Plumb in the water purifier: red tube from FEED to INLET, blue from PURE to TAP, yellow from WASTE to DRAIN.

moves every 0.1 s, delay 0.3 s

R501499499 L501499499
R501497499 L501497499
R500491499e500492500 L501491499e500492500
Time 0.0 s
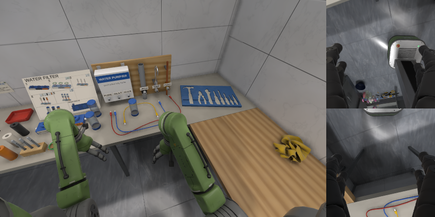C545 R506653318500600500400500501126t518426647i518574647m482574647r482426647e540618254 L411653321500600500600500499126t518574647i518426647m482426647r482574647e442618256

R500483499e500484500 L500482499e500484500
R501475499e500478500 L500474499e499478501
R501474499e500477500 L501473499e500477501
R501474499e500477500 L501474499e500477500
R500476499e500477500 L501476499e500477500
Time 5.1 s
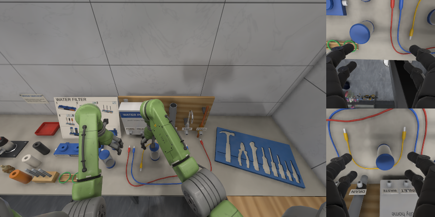C545 R488659339501600500400501501094t518443647i518553647m482553647r482447647e526614274 L432656330499600500600501499093t518557647i518447647m482447647r482553647e446620258

Rt500502500i500491499m500491499r500509499 Lt500491500i500512500m500512500r500488500e500499499
Rt500520498i500465492m500465492r500535492 Lt500491500i500512500m500512500r500488500
Rt500501500i500501500m500501500r500499500 Lt500492500i500505500m500505500r500495500
Rt500500499i500509501m500509501r500491501 L501500499t500489500i500505500m500505500r500494500
Lt500488500i500503500m500503500
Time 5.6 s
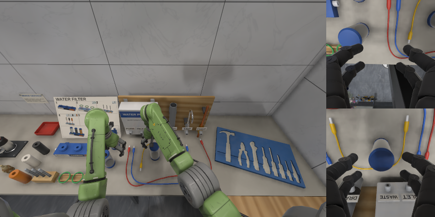C545 R486671346500600500400500501074t518454647i518544647m482544647r482456647e524615279 L435663331500600500600500499065t518545647i518464647m482464647r482536647e446624258

Rt500497500 Lt500495499i500510498m500510498r500490498
R502499499 Lt500479493i500533487m500533487r500467487
Lt500497499i500503499m500503499r500498499
Lt500500501i500492502m500492502r500508502
hold
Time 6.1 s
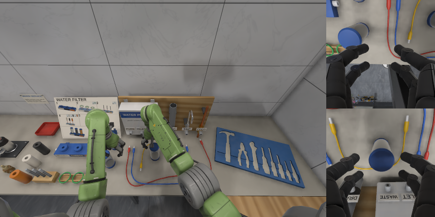C545 R486671346500600500400500501071t518456646i518543647m482543647r482457647e524616279 L435664331500600500600500499041t518530647i518473647m482473647r482527647e446624258

hold
R500508499t500505500i500495500m500495500r500505500
R499517499
R499521499t500505500
R499517499t500505500i500495500m500495500r500505500
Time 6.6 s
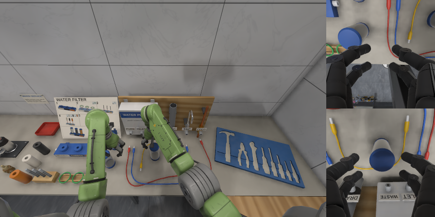C545 R486671346500600500400500501072t518456647i518544647m482544647r482456647e525617279 L435664331500600500600500499037t518527646i518474646m482474646r482526646e446624258

R501511499t500505500i500495500m500495500r500505500
R501505499t500505500i500495500m500495500r500505500
Rt500505500i500495500m500495500r500505500
Rt500505500i500495500m500495500r500505500
Rt500505500i500495500m500495500r500505500
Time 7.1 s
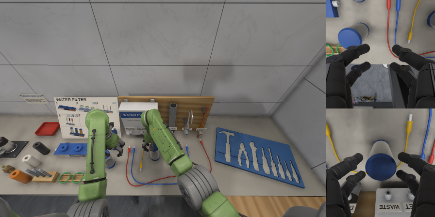C545 R485679346500600500400500501058t518463647i518537647m482537647r482463647e524620279 L435664331500600500600500499037t518527647i518473646m482473646r482526646e446624258

Rt500505500i500495500m500495500r500505500
Rt500505500i500494500m500499500r500501500
Rt500505500i500494500
Rt500501500i500494500
Rt500504498i500494498m500492498r500508498
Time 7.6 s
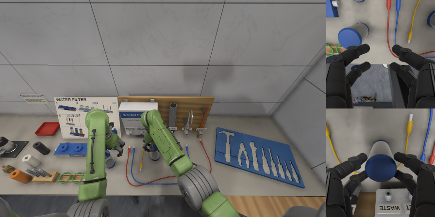C545 R485680346500600500400500501044t518471647i518530647m482532647r482469647e524620279 L435664331500600500600500499037t518527647i518473646m482473646r482526646e446624258

Rt500508498i500489497m500486497r500514497
Rt500509497i500489496m500486496r500515496
Rt500510497i500487496m500485496r500516496
Ri500486496m500484496r500516496
R502498498i500487496
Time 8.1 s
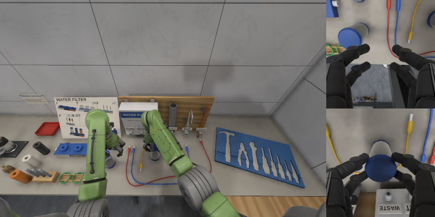C545 R485680346500600500400500501037t519474646i518526647m482530647r482470647e524620279 L435664331500600500600500499037t518527647i518473646m482473646r482526646e446624258

R506494497
R511491495
R518493492
R523498490t500509497i500486496m500484496r500517495
R520504491t500511497i500485495m500482495r500519495
R513507495
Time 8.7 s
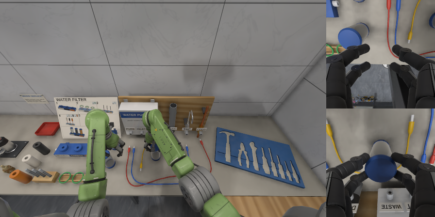C545 R487678345500600500400500501035t519474646i518526646m482530646r482470647e526620277 L435664331500600500600500499037t518527647i518473646m482473646r482526646e446624258

R506505498
R502502499r500518495
hold
hold
Rt499507498i500488497m500486497r500514497 L508499499
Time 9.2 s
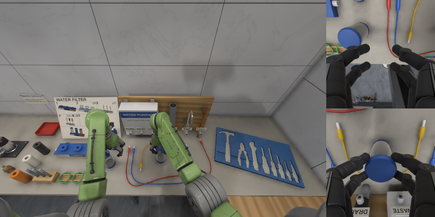C545 R495680342500600500400500501035t519475646i518525646m482530646r482470646e530622273 L435664331500600500600500499037t518527647i518473646m482473646r482526646e446624259

Rt500503499i500496499m500495499r500505499 L516499500
Rt500499500i500501500m500501500r500499500 L524499501
Rt500499500i500501500m500501500r500499500 L529499502
Rt500498500i500502500m500502500r500498500 L533500503
R501497499t500498500i500502500m500502500r500498500 L535501503
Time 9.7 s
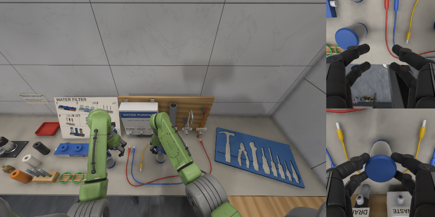C545 R495680342500600500400500501035t519474646i518526646m482530646r482470647e530622273 L438664331500600500600500499037t518527647i518473646m482473646r482526646e447624258

R502486499t500493500i500507500m500506500r500494500 L535504503
R505473498t500488500i500512500m500510500r500490500 L532507503
R516466496m500508500r500492500 L527513502
R529467492m500504500r500497500 L522518501
R543478489499500500500t499498500e509493494 L516525500e503507499
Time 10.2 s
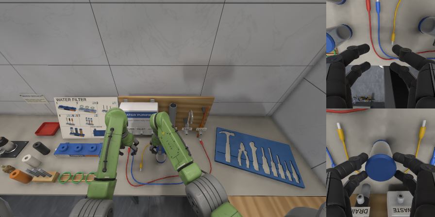C545 R495678342500600500400500501043t519471646i518530646m482534646r482466647e530622273 L454665333499600500600501499037t518527647i518473646m482473646r482526646e450623259

R552492487m500499500e521504482 L511529500e501507497
R551510487e513504488 L506534499e500512496
R544524488 L502535499
R530539492 L500536499
R516550495 L499535499
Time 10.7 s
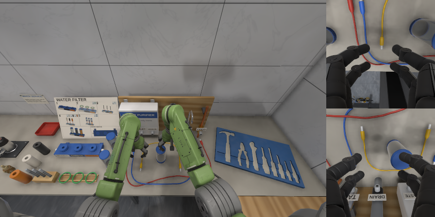C545 R511666338499600500400499501063t518460646i518540646m482541646r482460647e537618267 L464675334500600499600500499037t518527647i518473646m482473646r482526646e452625260

R506556498 L499533499
R501555498 L499529499
R500547498 L500522499
R500534499 L500516499
R500518499 L501508499
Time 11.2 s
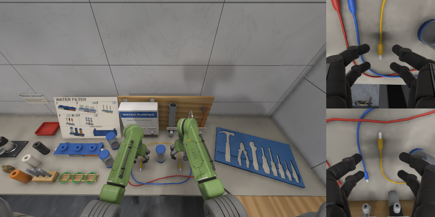C545 R524685335500600499400500501064t518460646i518540646m482540646r482460647e542627261 L464693334500600499600500499037t518527647i518473646m482473646r482526646e451632259

hold
hold
hold
R500500499
R500500499
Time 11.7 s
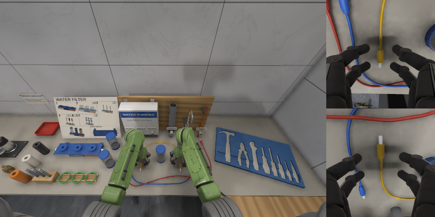C545 R524700335500600499400500501064t518460646i518540646m482540646r482460647e542633260 L464701334500600500600500499037t518527647i518473646m482473646r482526646e451634258

R499500499 L500499499
L500498498
hold
hold
hold
R500507499t500505500i500494500m500494500r500506500 L500507499t500495500i500505500m500505500r500496500
